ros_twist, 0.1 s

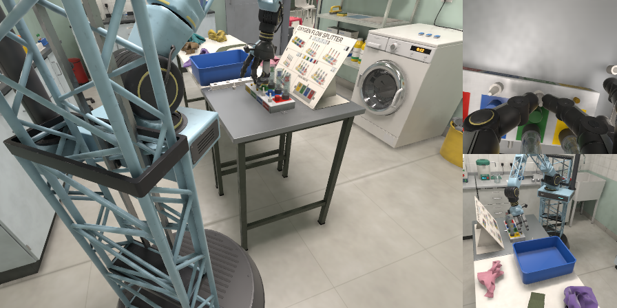R 729 -39 885, -9 16 -98, 64 77 7, 2, tips 0 -14 176, 30 94 176, 0 12 178, -30 95 176. Base. Camera -334 -398 1290, 72 35 -60, 40 -91 -5

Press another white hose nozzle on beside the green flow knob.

twist: {linear: {x: -0.002, y: 0.008, z: -0.024}, angular: {x: 0.00, y: 0.00, z: 0.00}}
gripper: {position: 0.000}
thumb: {thumb_x: 0.000, thumb_y: 0.000, thumb_z: 0.000}
index: {index_x: 0.000, index_y: 0.000, index_z: 0.000}
middle: {middle_x: 0.000, middle_y: 0.000, middle_z: 0.000}
ring: {ring_x: 0.000, ring_y: 0.000, ring_z: 0.000}
cmd_vel: {linear: {x: 0.000, y: 0.000}, angular: {z: 0.00}}
